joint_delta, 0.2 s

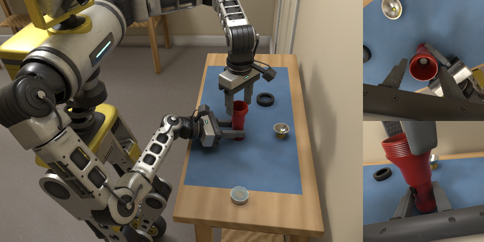R joints 29 9 -82 98 -41 -59 -103, 422 125 30, 87 42 -26, 44 -90 0, 34. L joints 91 37 -95 106 90 -86 34, 421 124 121, 0 1 -100, -58 -82 -1, 61. Torso joints 433. Base. Camera 519 -628 725, -26 71 -65, 96 27 -8

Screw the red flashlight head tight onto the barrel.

R500500501502502499497466 L505499495499505502794500 T499 B500500500
